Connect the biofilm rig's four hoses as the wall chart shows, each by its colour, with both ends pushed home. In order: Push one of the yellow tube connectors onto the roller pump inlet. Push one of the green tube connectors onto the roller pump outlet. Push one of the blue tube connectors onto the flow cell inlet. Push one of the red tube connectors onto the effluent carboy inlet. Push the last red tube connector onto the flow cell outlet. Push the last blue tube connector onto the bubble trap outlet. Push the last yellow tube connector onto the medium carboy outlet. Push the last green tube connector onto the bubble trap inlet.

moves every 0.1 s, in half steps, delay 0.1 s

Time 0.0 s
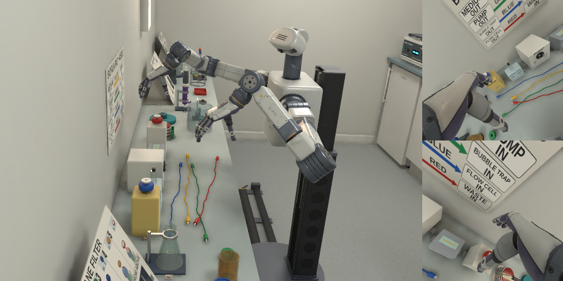C521 R445640732500600500400500494096t515488623i521606624m504606625r487607622l472604602e502620805 L511637609500600500600500506096t515512623i521394624m504394625r487393622l472396602e588641574

hold
Lm500502500
Li498500500m500519499r500511501l500502501
Li496500500m500544485r500542494l502524507
Li495500500m502556462r502564467l506554496
Li496500500m502543456r503553448l507562468
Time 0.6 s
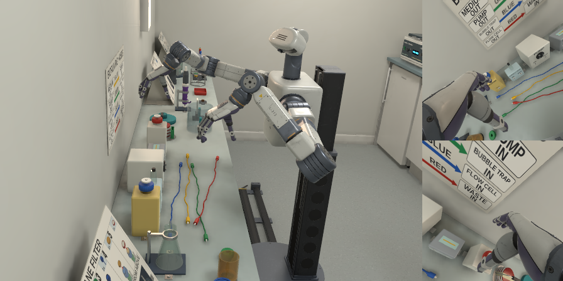C521 R445640731500600500400500494096t515488623i521606624m504606625r487607622l472604602e502620805 L511637609500600500600500506087t515512623i518395624m504426618r487420621l473409608e588641574

Lm502519467r502525453l504539454
Ll501513464
Lm500501493r500500492l501500483
Lm500500496l501500495
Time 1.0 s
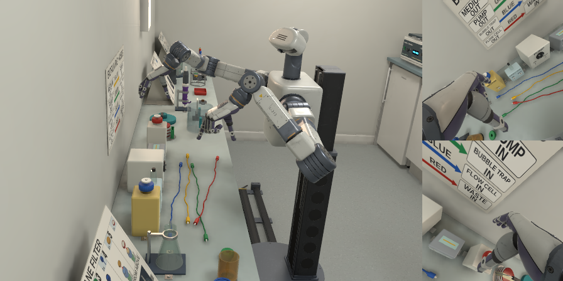C521 R445640732500600500400500494096t515488623i521606624m504606625r487607622l472604602e502620805 L511637609500600500600500506072t515512623i515395624m506456578r490460569l478461564e588641574

Rm500498500 Lr500500498l501500496
Ri498500500m500481499r500489501l500498501 Ll500500498
Ri496500500m500456485r500458494l502476507
Ri495500500m502444462r502436467l506446496
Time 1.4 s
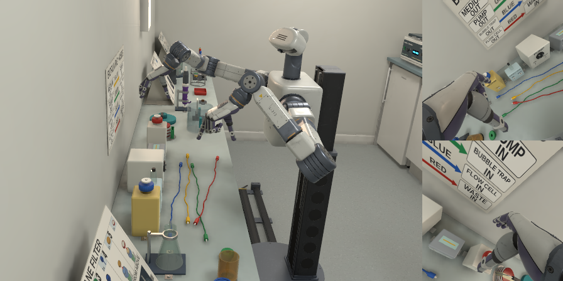C521 R445640732500600500400500494096t515488623i520606624m504595625r487600622l472603603e502620805 L511637609500600500600500506072t515512623i515395624m506456575r490460566l479461560e588641574

Rm502457456r503447447l507438468
Ri498500500m502481467r502475452l504460454
Rm501495486l502487464
Rm500498493
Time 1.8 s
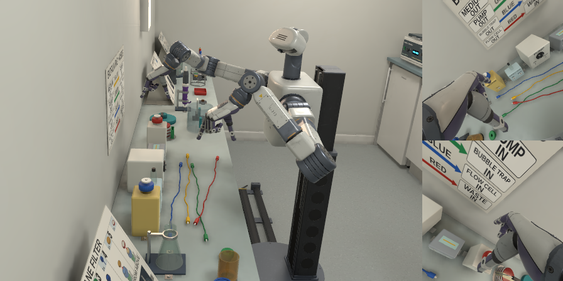C521 R445640732500600500400500494071t515488623i516604624m506544580r490540570l478538570e502620805 L511637609500600500600500506072t515512623i515395624m506456575r490460566l478461560e588641574

Rm500500495r500500498
R500496500l501500498 L500496500
R500486500e500486500 L500486500e500486500
R500474500l500500498e500472500 L500474500e500474500
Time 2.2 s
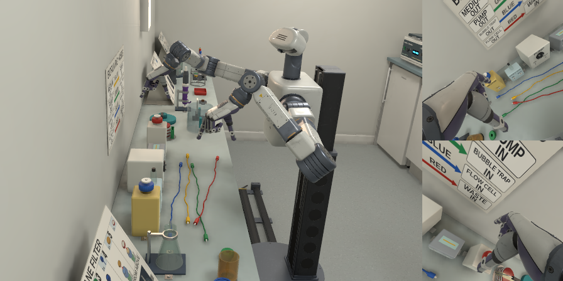C521 R445639732500600500400500494072t515488623i516605624m506544574r490540567l479539563e502620805 L511637609500600500600500506072t515512623i515395624m506456575r490460566l478461560e588641574

R500462500l500500498e500462500 L500462500e500462500
R501452502e499456498 L501452502e500452500
R500444500l500500498e500450497 L500444500e499444498
R500456500e500458500 L500456500e500456500
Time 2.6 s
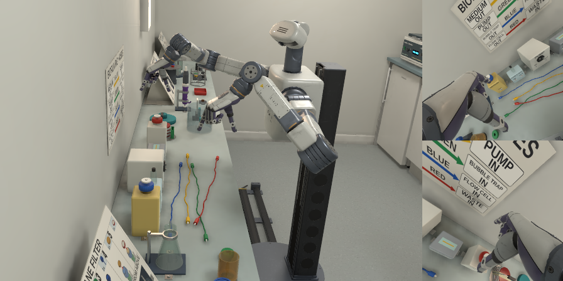C521 R445630732500600500400500494072t515488623i516605624m506544574r490540567l479539561e502613805 L511628609500600500600500506072t515512623i515395624m506456575r490460566l478461560e588633574

R500460500e500460500 L500460500e500460500
R500458500e500458500 L500458500e500458500
R500460500e500458500 L500460500e500460500
R500462500e500460500 L500460500e500462500
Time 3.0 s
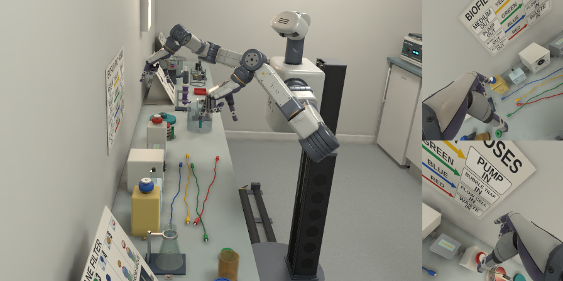C521 R445621732500600500400500494072t515488623i516605624m506544574r490540567l478539559e502603804 L511618609500600500600500506072t515512623i515395624m506456575r490460566l478461560e588623574

R500460500e500460500 L500460500e500460500
R500462500e500462500 L500462500e500462500
R500462500e500462500 L500464500e500462500
R500464500e500464500 L500464500e500464500
